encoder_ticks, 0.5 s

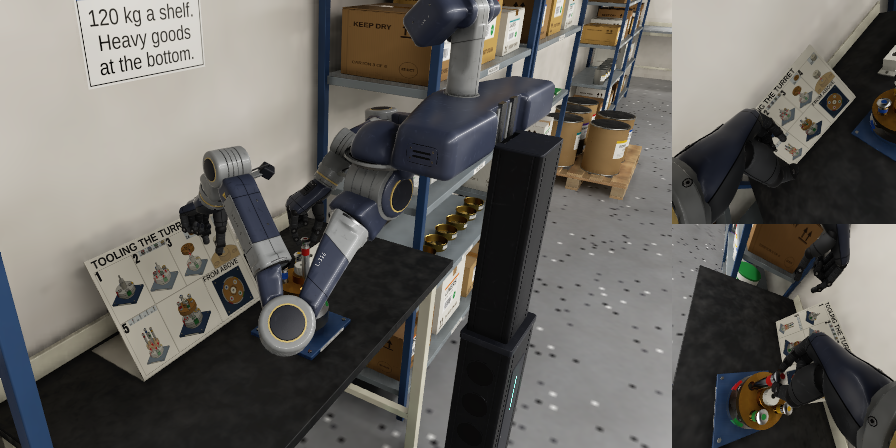R joints 10 82 -89 113 57 -67 47, 329 115 289, -1 1 -100, 50 87 0, 11, tips 15 28 124, 15 63 126, 7 45 63, -10 43 56, -22 42 51. L joints 82 57 -55 118 69 -96 2, 405 331 341, 0 0 -100, -97 26 0, 24, tips 15 -19 125, 15 -74 125, 6 -43 74, -10 -40 66, -21 -39 60. Torso joints 753. Base. Camera -391 1029 892, 51 -74 -44, -81 -58 2
2161,2980,1039,3334,2696,1285,2584,11,15,28,124,15,63,126,7,45,63,-10,43,56,-22,42,51,2986,2698,1418,3393,2828,960,2067,24,15,-19,125,15,-74,125,6,-43,74,-10,-40,66,-21,-39,60,753,0,0,2048

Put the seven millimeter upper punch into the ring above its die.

2157,2961,1021,3324,2671,1297,2584,0,16,43,120,17,50,121,7,45,63,-10,43,55,-21,41,52,2987,2698,1418,3394,2827,960,2068,24,15,-19,125,15,-74,125,6,-44,73,-10,-40,66,-21,-39,60,754,0,0,2048
